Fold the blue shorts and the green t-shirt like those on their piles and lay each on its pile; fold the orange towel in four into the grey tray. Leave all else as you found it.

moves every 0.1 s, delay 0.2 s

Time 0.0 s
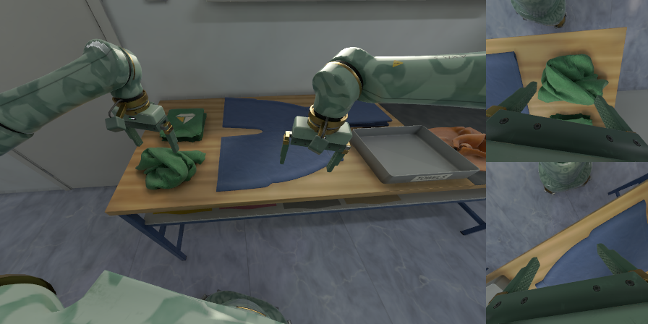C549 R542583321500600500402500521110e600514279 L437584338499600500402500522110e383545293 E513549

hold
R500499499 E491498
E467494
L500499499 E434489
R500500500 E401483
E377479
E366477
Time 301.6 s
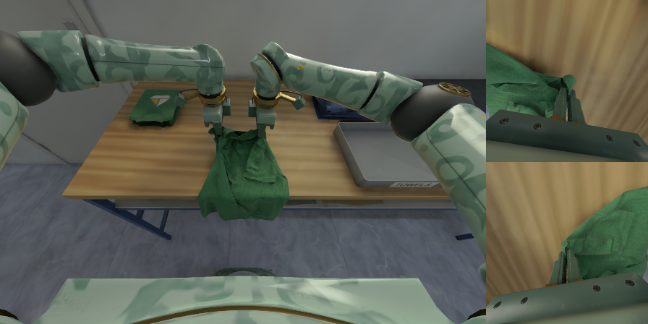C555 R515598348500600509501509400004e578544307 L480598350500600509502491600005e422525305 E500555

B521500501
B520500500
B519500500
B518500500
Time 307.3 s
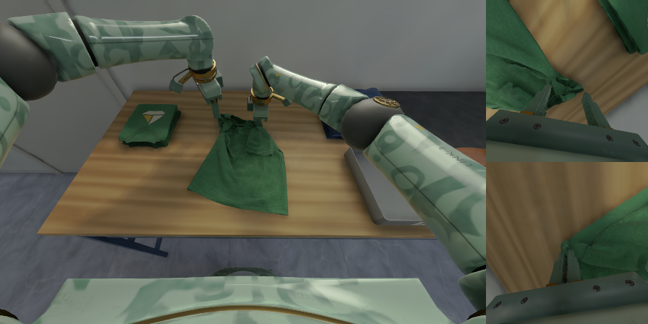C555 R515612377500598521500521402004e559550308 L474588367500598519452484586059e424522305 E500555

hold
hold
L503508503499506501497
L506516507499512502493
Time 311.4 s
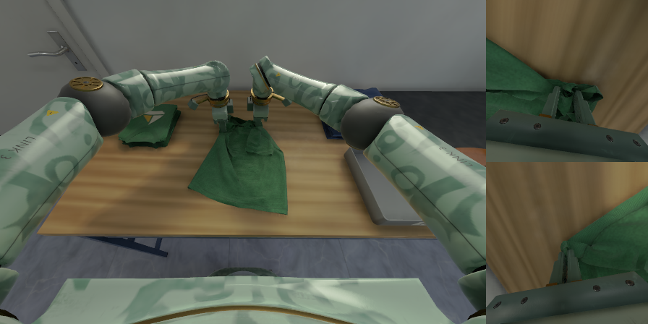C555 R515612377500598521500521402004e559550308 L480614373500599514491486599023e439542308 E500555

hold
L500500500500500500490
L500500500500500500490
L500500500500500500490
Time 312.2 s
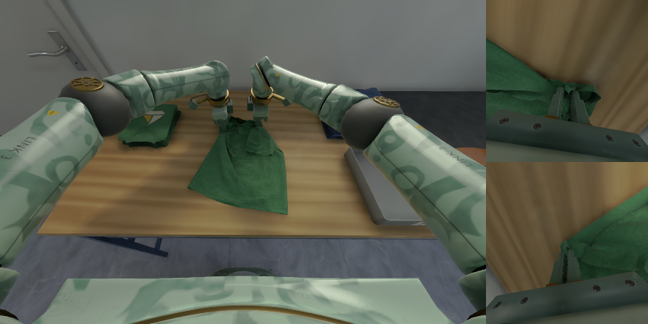C555 R515612377500598521500521402004e559550308 L480614373500599514491486599015e439542308 E500555

L500500500500500500492
L500500499500500500492
hold
hold
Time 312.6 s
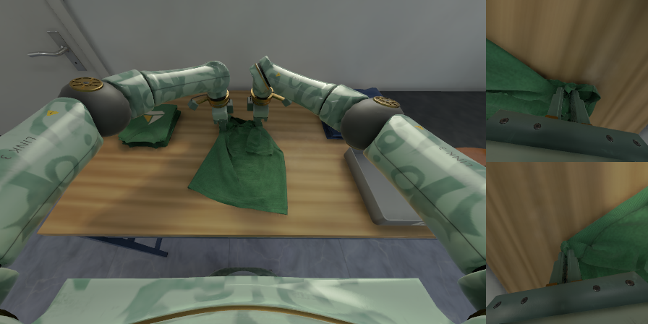C555 R515612377500598521500521402004e559550308 L480614373500599514491486599011e439542308 E500555

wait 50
L500498500
L496491499
L492484498
L489480498e485484500
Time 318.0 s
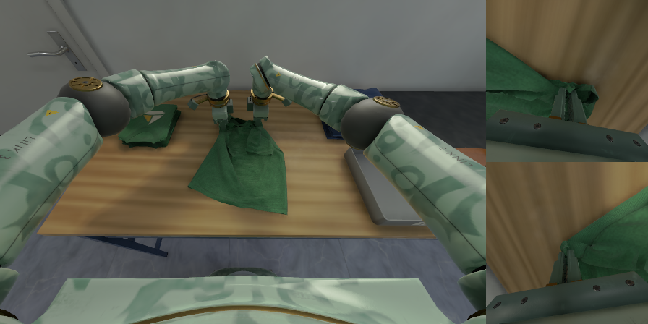C555 R515612377500598521500521402004e559550308 L480613373500599514491486599008e439542308 E500555

L489479497
L489479497
L490481498
L494488499
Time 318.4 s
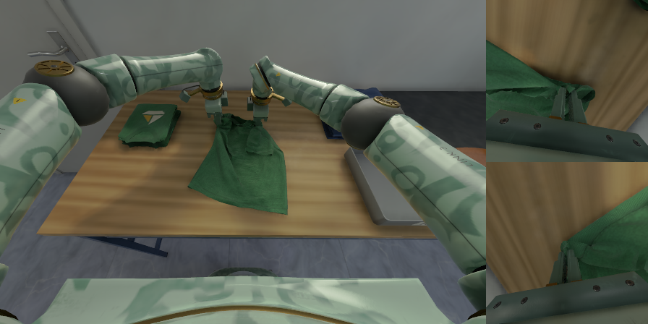C555 R515612377500598521500521402004e559550308 L475605372500599514491486599008e433536308 E500555

hold
hold
hold
hold
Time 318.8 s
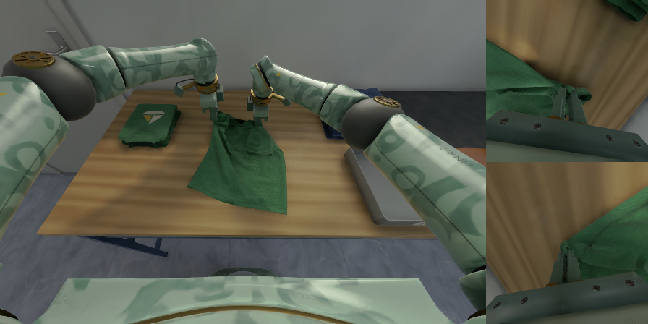C555 R515612377500598521500521402004e559550308 L473601372500599514491486599008e430533307 E500555

L500499499
L498499498500499500500
L494499494499498500500
L490499490499497500500
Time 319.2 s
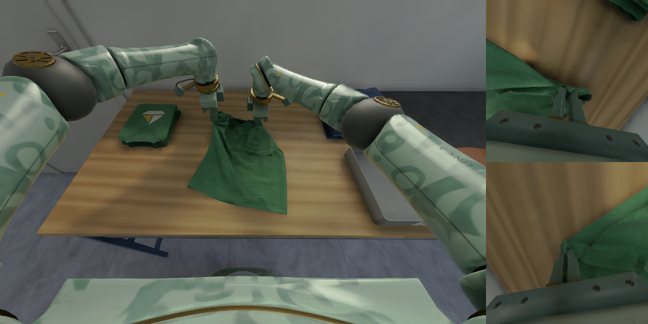C555 R515612377500598521500521402004e559550308 L473601372500599514491486599008e430533307 E500555

L488499489499496499500
L488499488498496499500
L488500488498496500500
L489501489498496500500
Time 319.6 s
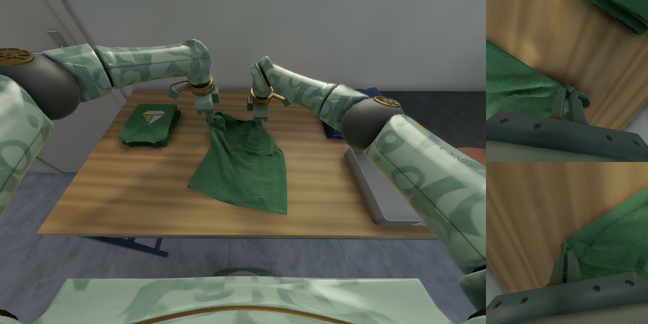C555 R515612377500598521500521402004e559550308 L469601368500599512486488598008e425532307 E500555

L491503490498497500500
L492506490499497500500
L492507491499497500500
L493507491498497499500
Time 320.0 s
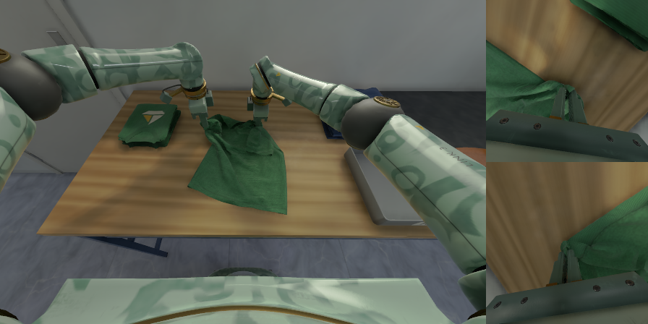C555 R515612377500598521500521402004e559550308 L465602364500600510481490598008e419531305 E500555

L493506491498497499500
L493507491499497500500
L493507491499497500500
L493506492
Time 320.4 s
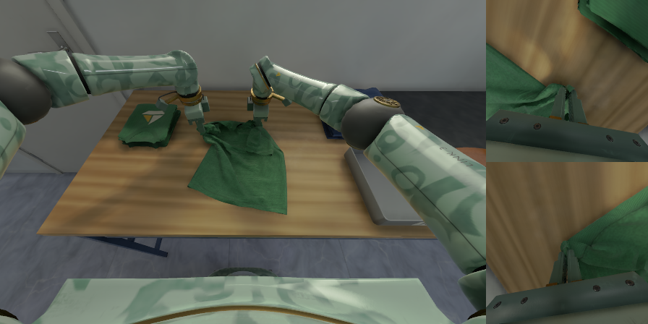C555 R515612377500598521500521402004e559550308 L462605360500600508477492597008e415532304 E500555

L496503495499499500500
hold
hold
hold
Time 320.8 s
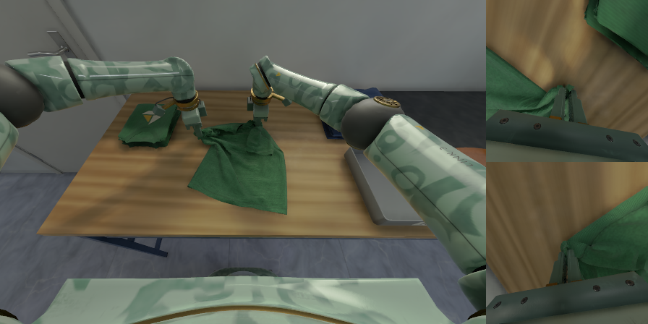C555 R515612377500598521500521402004e559550308 L460607357500600507474493596008e412533303 E500555

L493499500500501500500e496496498
L486499500500503500500
L482499499500504500500
L482500499500504501500
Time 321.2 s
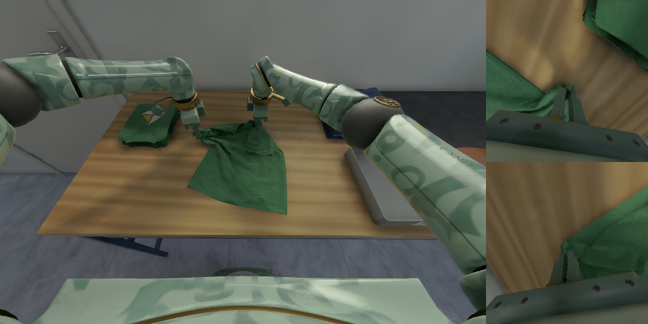C555 R515612377500598521500521402004e559550308 L457607357500600507475493597008e411532302 E500555

L482499500500504501500
L483499500500504500500
L484501500501503500500
L486503500501503501500
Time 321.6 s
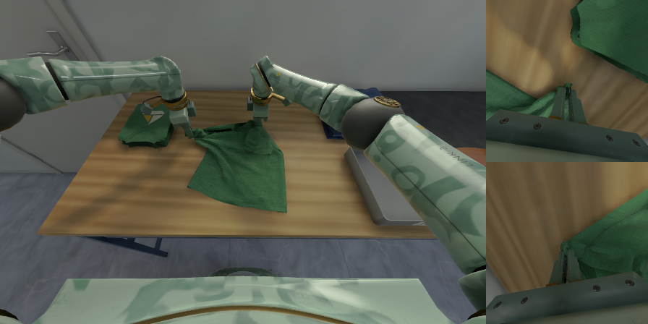C555 R515612377500598521500521402004e559550308 L450607357500600507481493598008e406532300 E500555

L488504499500503501500
L488503499500503501500
L488503500500503501500
L488503500500503501500
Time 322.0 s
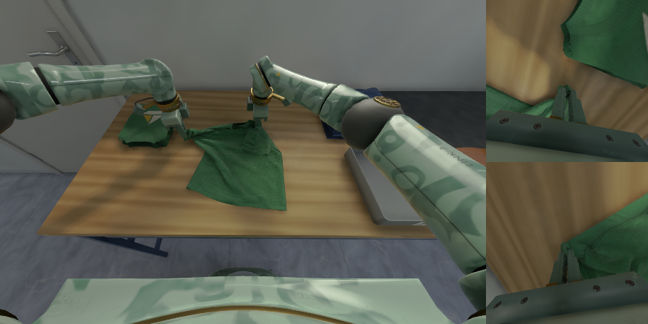C555 R515612377500598521500521402004e559550308 L445609357501600507486493599008e402534298 E500555

L487504499500502501500
L487504499500502501500
L494502499500502500495
hold
